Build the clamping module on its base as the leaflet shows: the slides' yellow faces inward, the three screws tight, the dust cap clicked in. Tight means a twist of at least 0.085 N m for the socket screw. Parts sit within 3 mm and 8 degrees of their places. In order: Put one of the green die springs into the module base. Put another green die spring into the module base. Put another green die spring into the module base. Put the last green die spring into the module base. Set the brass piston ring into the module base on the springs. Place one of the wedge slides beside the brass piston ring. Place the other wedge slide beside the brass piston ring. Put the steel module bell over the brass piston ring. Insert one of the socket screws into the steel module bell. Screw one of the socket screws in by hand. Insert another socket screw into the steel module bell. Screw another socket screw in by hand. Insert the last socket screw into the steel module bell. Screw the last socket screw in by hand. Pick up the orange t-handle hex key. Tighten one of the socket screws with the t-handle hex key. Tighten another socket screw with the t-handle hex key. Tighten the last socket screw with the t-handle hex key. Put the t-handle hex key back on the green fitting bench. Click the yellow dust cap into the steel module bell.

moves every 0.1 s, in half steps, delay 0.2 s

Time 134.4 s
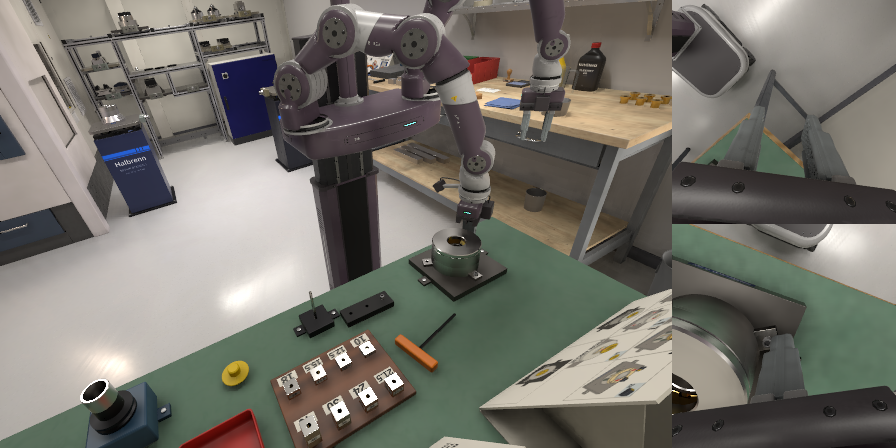C533 R570636422500600501554500584000e539517436 L629592476500600501591500458040e600472489

R470498511
R485498494
R500498486
R513500482
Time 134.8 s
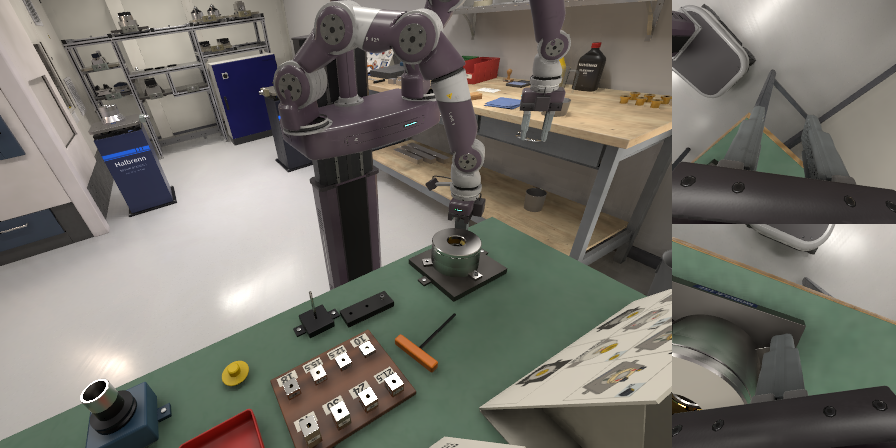C533 R565636425500600500554500584000e537515436 L629592476500600500591500459040e600472489

R522500476
R523498477
R517498490
R509498504
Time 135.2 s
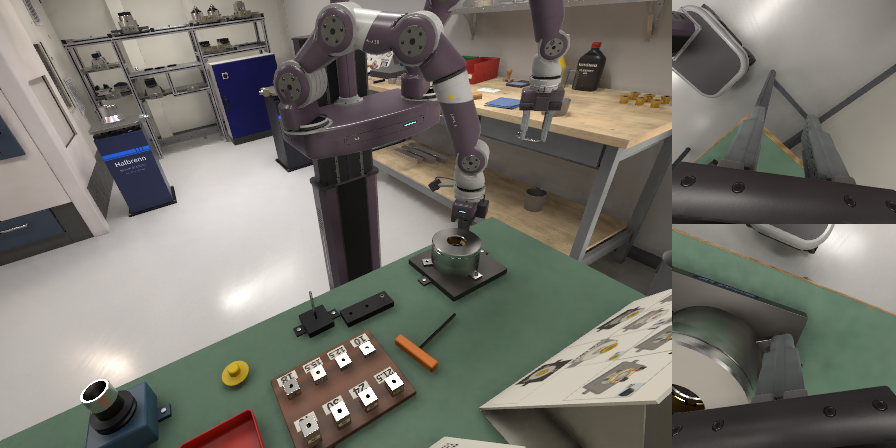C533 R568636423499600501554500584000e538517435 L629592477500600500591500459040e600472489

hold
hold
hold
R499498502
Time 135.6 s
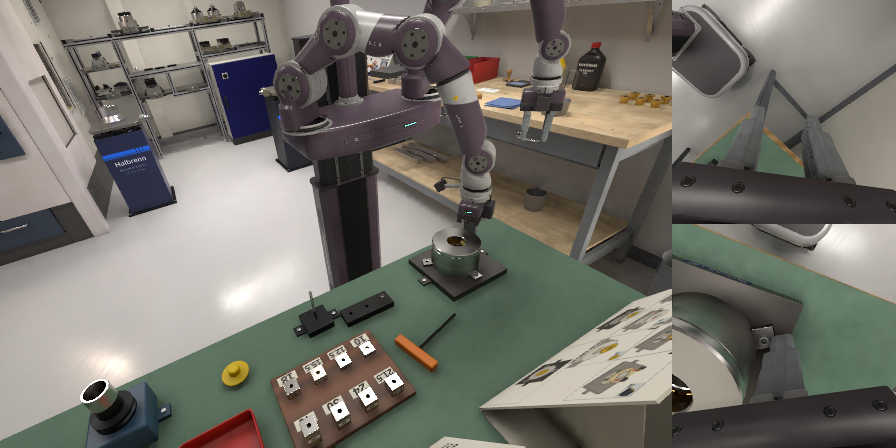C533 R570636423500600500554500584000e539517436 L629592476500600501591500458040e600472489

hold
hold
R479498512
R462498522
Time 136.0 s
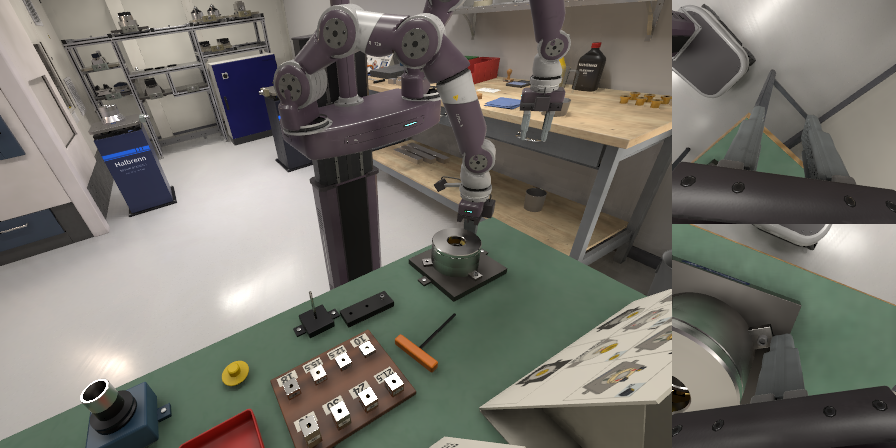C533 R570636423500600500554500584000e539517436 L629592476500600501591500458040e600472489

R468498511
R483500493
R500500486
R514500483
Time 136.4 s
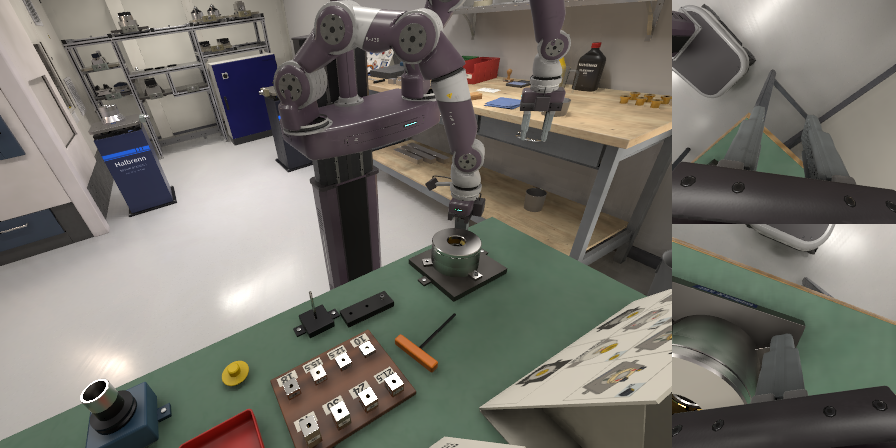C533 R565636425500600500554500584000e537515436 L629592477500600500591500459040e600472489

R523500477
R523500477
R516498491
R514494500
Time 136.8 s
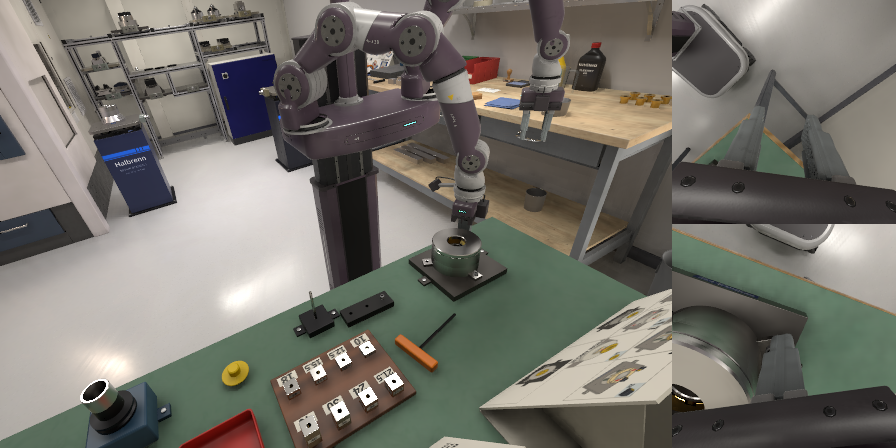C533 R568636423499600501554500584000e538517435 L629592477500600500591500459040e600472489

R504476508
R503448510
R500422510
R495412507498500499500
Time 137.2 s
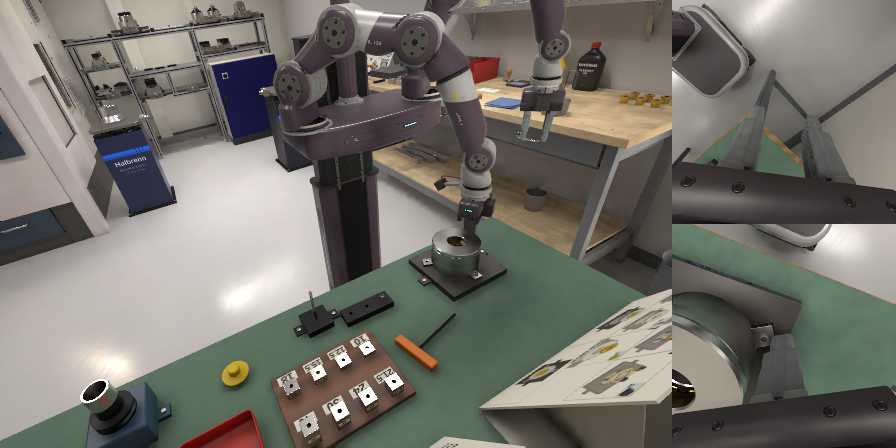C533 R571630423500600500554500584000e538512437 L629592476500600501591500458040e600472489

R481426489495504489500
R463450472492510480526
R450474460488512475500
R445490457485514472500
